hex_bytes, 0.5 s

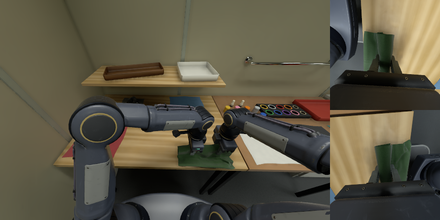R 258 510 274, 0 100 0, 1 0 -100, 29. L 129 510 273, 0 100 0, 0 0 100, 30. Base. Head 0 42. Camera 549, 0 67 74, 100 0 0

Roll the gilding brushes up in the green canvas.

8027648A3800800800C548008A789A800800800C3D800800800800800
